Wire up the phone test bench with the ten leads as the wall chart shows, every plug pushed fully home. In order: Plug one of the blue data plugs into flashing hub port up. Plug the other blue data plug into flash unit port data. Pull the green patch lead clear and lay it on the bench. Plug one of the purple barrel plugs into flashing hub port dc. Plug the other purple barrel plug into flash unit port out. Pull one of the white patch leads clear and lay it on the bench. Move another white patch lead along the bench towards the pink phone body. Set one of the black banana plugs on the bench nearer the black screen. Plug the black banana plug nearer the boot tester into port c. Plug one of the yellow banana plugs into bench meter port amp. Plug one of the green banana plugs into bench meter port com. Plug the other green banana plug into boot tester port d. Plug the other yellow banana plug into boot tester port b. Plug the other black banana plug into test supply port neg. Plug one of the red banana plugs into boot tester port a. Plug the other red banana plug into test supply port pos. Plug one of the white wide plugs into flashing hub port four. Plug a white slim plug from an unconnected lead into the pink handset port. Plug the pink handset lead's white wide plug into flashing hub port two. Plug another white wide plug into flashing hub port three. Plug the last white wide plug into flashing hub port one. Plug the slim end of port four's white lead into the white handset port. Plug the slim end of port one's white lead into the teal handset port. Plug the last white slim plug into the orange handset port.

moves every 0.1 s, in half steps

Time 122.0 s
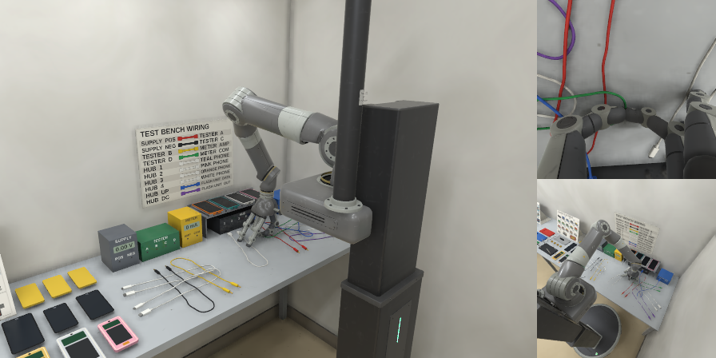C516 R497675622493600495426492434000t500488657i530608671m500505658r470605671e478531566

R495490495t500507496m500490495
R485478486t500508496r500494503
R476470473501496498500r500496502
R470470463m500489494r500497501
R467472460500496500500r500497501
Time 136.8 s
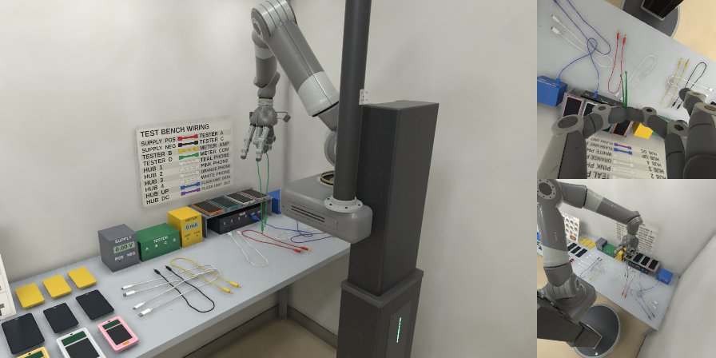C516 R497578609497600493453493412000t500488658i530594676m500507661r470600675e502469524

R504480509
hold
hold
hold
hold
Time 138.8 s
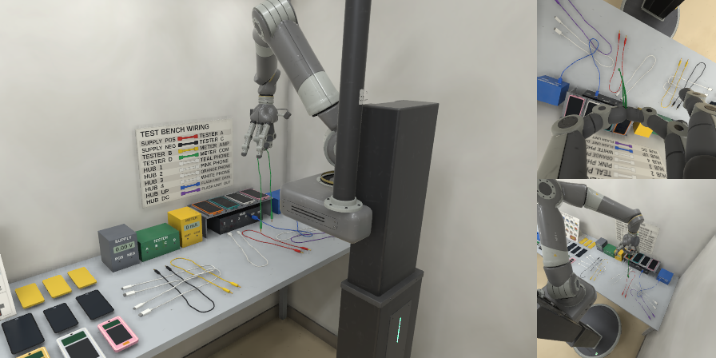C516 R497577610497600493453493412000t500488658i530594676m500507661r470600675e503468524

hold
hold
hold
hold
hold
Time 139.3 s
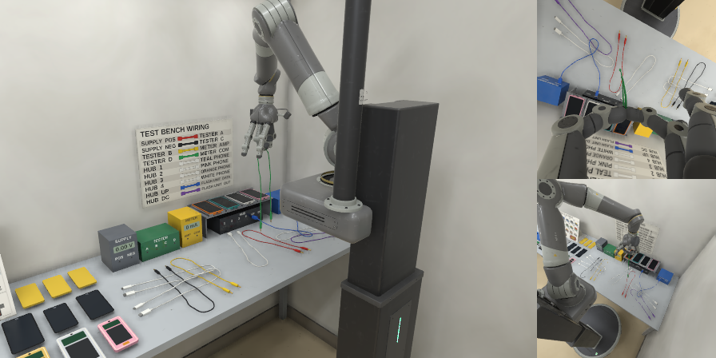C516 R497577610497600493453493412000t500488658i530594676m500507661r470600675e503468524

hold
hold
hold
hold
hold
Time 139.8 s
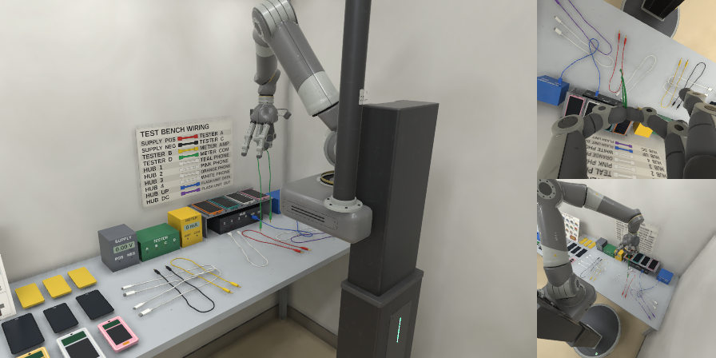C516 R497577610497600493453493412000t500488658i530594676m500507661r470600675e503468524

hold
hold
hold
R487500495500506500500
R470502488500514500500
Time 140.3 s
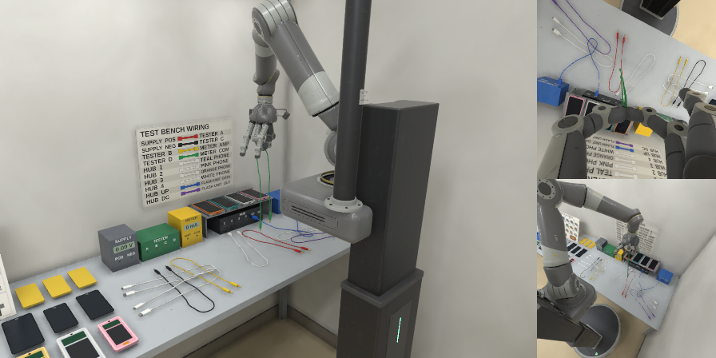C516 R495577609496600493450493414000t500488658i530594676m500507661r470600675e503469523

R454504480500526500500
R442506477500538500500
R438508476500544500500
R438508476500546500500
R439506474500546500500
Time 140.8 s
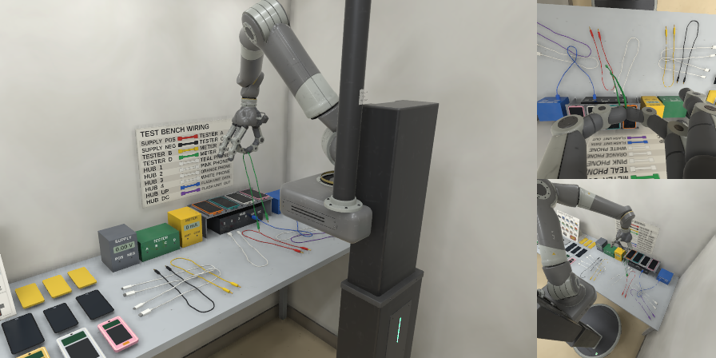C516 R478579603495600496421493439000t500488658i530594676m500507661r470600675e497471517

R439506474500546500500
R438506476500546500500
R438506476499548502500
R439506474499548502500
R441506474500546500500
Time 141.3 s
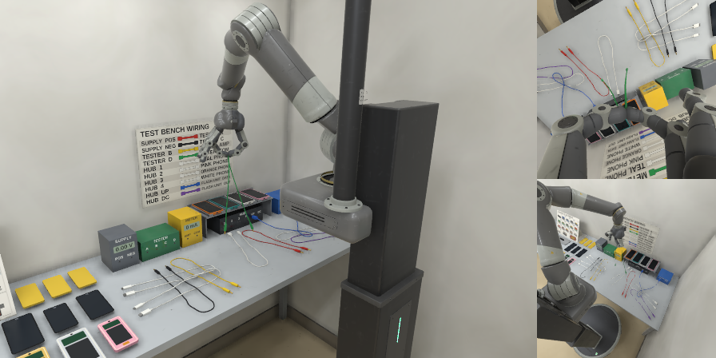C516 R461581596493600499402493481000t500488658i530594676m500507661r470600675e490476508

R443510473500544500500
R452518471500540500500
R482530473499532502500
R513538474499524502500
R542542482500514500500
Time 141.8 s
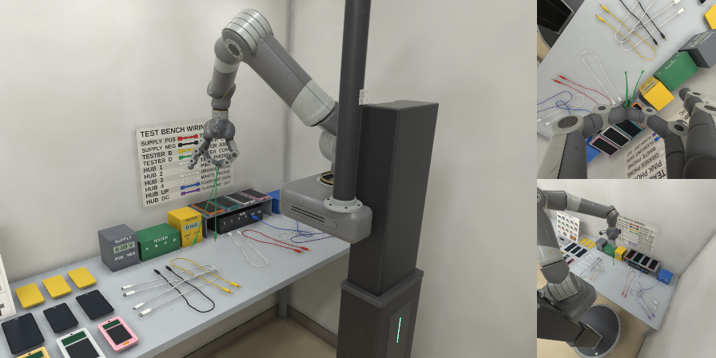C516 R456588588493600501401493512000t500488658i530594676m500507661r470600675e486480501

R561542487500506500500
R569542489
R570542491e501500498
R570544491500500500500
R567544490
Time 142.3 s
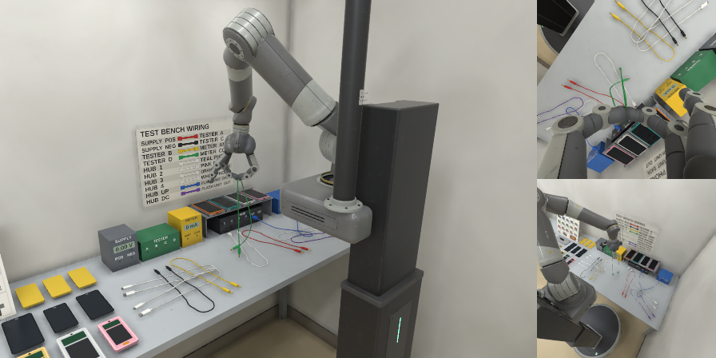C516 R473600586493600501401493514000t500488658i530594676m500507661r470600675e486480501

R567544490
R568546491
R567548490
R567548490
R565548490
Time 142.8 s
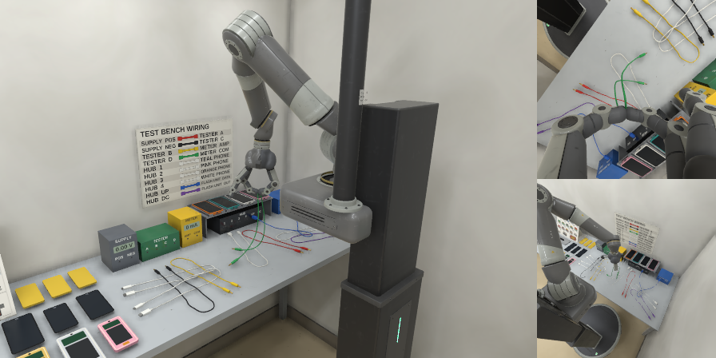C516 R493614582493600501401493514000t500488658i530594676m500507661r470600675e486481507

R564548492
R562552491
R558554490
R556558492e478532554
R553560493e474542559
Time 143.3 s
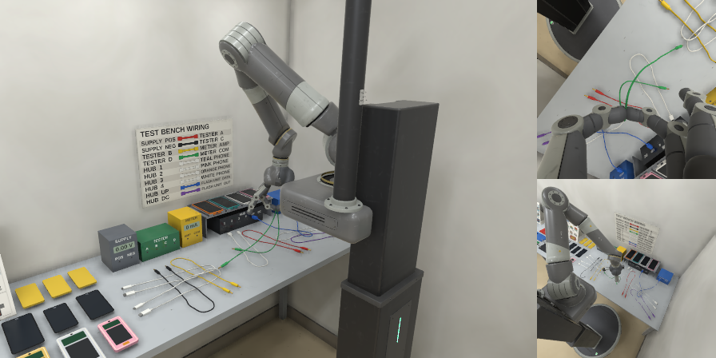C516 R509628580493600501401493514000t500488658i530594676m500507661r470600675e481486521

R549562494e477546564
R547566494e477552566
R547566494e479560567
R545566493e479568567
R541568494e482574563
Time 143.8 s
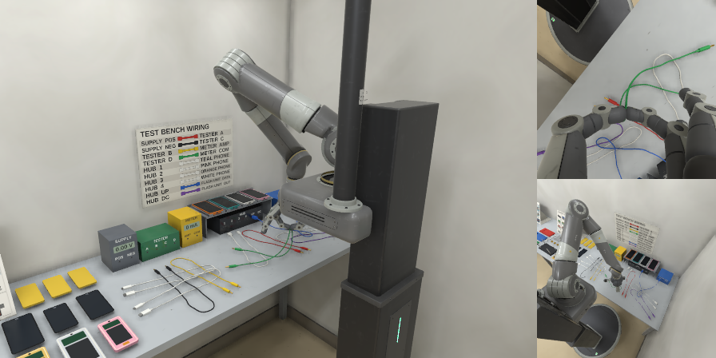C516 R523649578493600501401493514000t500488658i530594676m500507661r470600675e475502540

R534572494e484580560
R530574495e488584555
R526570496e492580547
R517556496e495564534
R511540497m500478484e495544519
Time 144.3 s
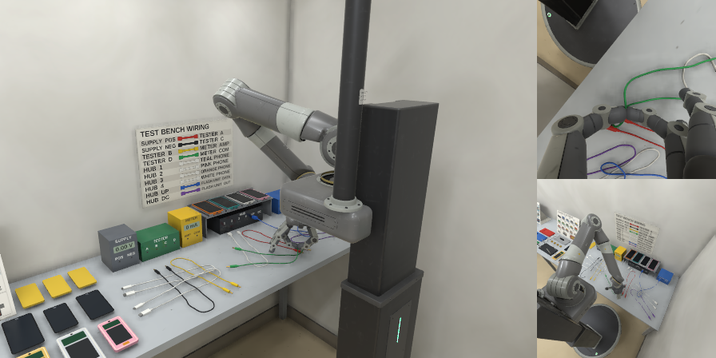C516 R530667577493600500401493514000t500488658i530594676m500507661r470600675e472524554

R504520499t500505497i500508496m500489494r500506496e498524508
Rt500487507i500520489m500514507r500517489
Rt500469512i500522487m500533511r500518488
Rt500468510i500519487m500537510r500515489
R500500500t500478505i500513490m500524505r500511491
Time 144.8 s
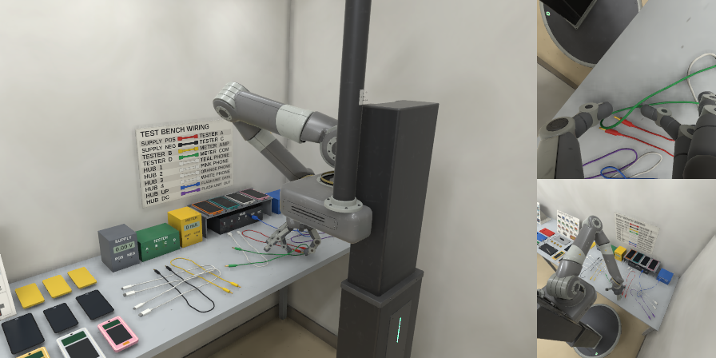C516 R530668577493600501401493514053t500462669i530619662m500538672r470619662e472527555

Rm500509501r500507494
hold
hold
hold
R500498500
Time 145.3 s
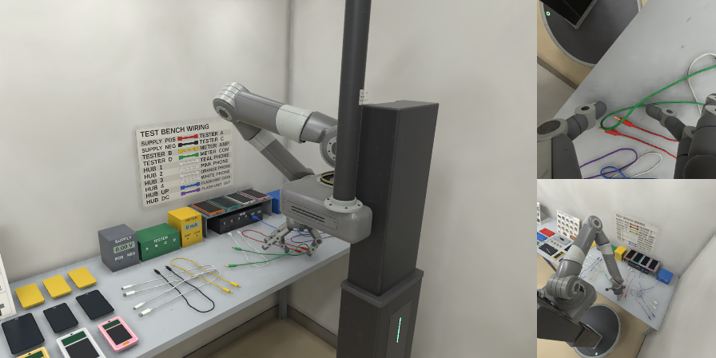C516 R530668577493600501401493514064t500455670i530625657m500542672r470625657e472527555

R500492500
R500484500
R500474500
R500468500
R500472500
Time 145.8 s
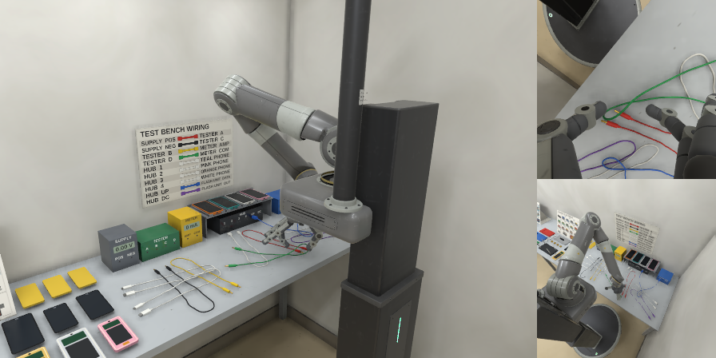C516 R530662577493600501401493514064t500455669i530625657m500542672r470625657e473521554

R500478500
R502488501
R500496500
hold
hold
R502482501t500502498m500496494e502488492
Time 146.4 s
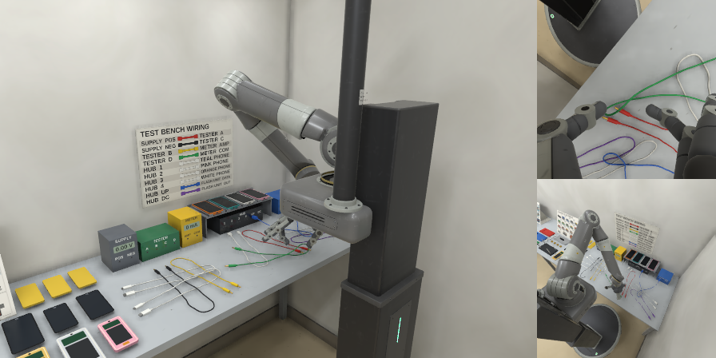C516 R530660577493600501401493514064t500455669i530625657m500542672r470625657e473518552

R505464505500502500500t500509492m500488488e505472487
R518454517t500512489m500489490
R535454534500504500500m500490494
R556470556500508500500t500505495m500493498e535490548
R574488575500510500500t500503498e541516573
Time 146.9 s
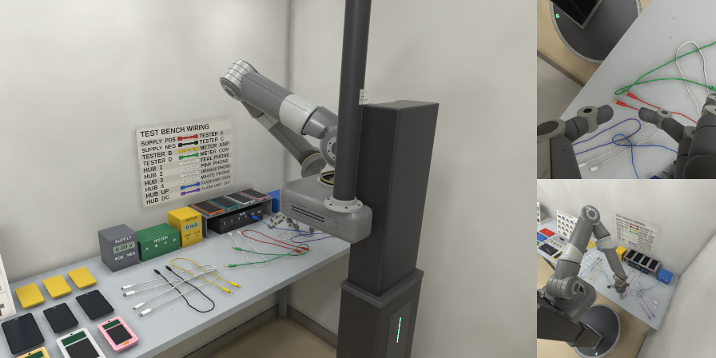C516 R538649585493600502402493518036t500469657i530625657m500528660r470625657e479510556

R582502581498510499500t500503501m500497500e550530587
R586508584499510498500t500497503m500499500e554534586
R588516585501512498500t500504501m500499500e559540583
R586520584500512500500e562544578
R584522584502512499500e568546571
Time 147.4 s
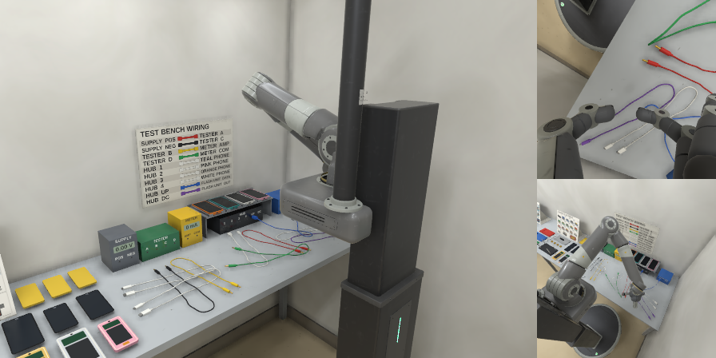C516 R559652606494600501404494527031t500470659i530625657m500525660r470625657e495521580

R584524584502510499500e566540563
R584526584501510498500e571546560
R582528581501512498500e575550554
R574530575502510499500e571548545
R562528564502508499500
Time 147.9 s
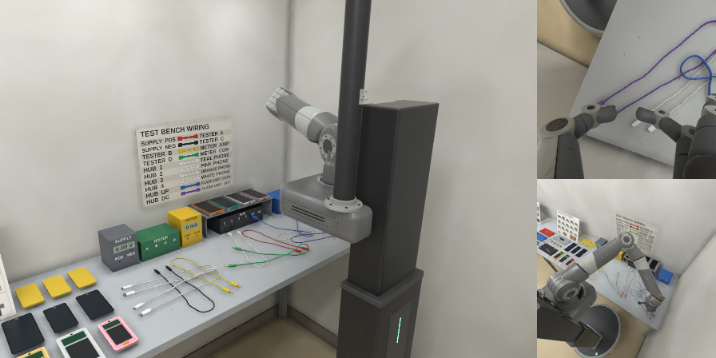C516 R585660631495600501408495538028t500473658i530625657m500525660r470625657e516533596

R546520547502506499500
R529514530
R513508514
hold
hold
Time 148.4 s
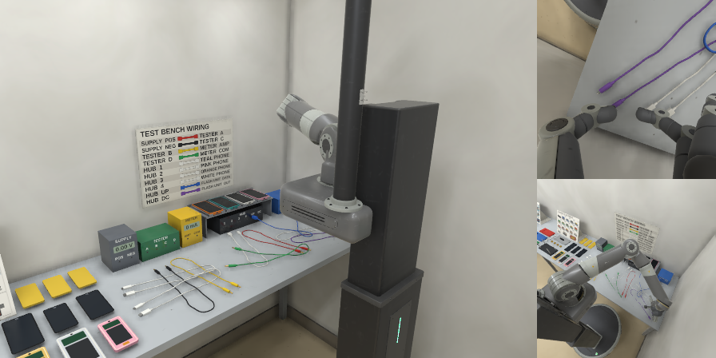C516 R592664638495600502409495540028t500473658i530625657m500525660r470625657e524538600

hold
R498512499t500495500m500505500
R496524499
R494538498
R496544499
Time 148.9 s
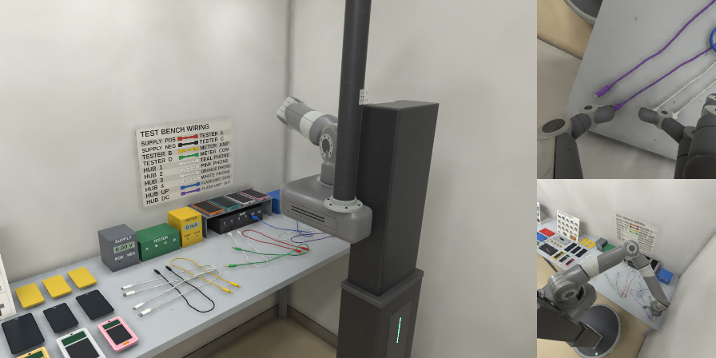C516 R592669638495600502408495540036t500469658i530625657m500529660r470625657e524542600

R498540499
R498530499
R498516499
hold
R498504499
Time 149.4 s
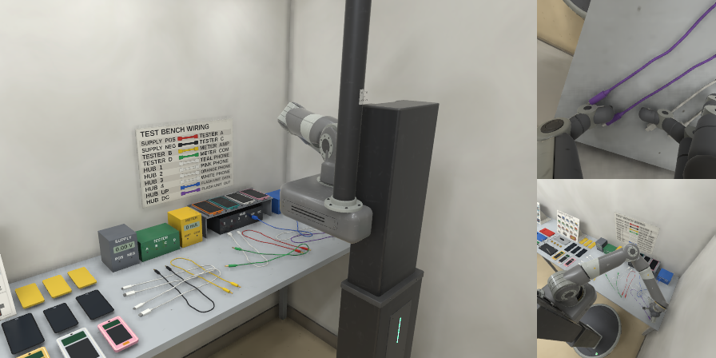C516 R591675638496600502408495540037t500469657i530625657m500529660r470625657e525546601

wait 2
R502504501
R504504501t500506501m500496500
Rt500506501m500495500
Rm500495500
Rm500495500
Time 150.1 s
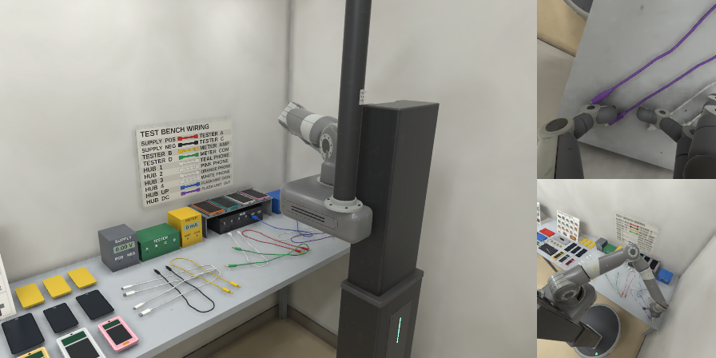C516 R592675638496600502409495540029t500473657i530625657m500526660r470625657e525546601

Rm500495500
Rt500502501m500495500
R498504501t500503500m500495500
Rt500503500m500495500
Rt500504500m500495500
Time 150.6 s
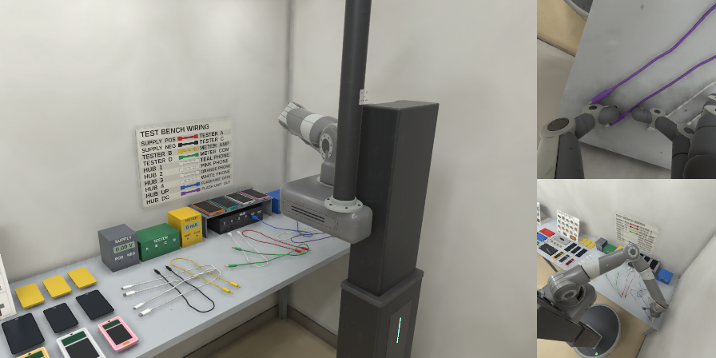C516 R592675638496600502409495540018t500476657i530625657m500518660r470625657e525546601

Rm500495500
Rt500504501m500495500
Rt500504501m500495500
Rt500504501m500495500
Rt500504501m500495500
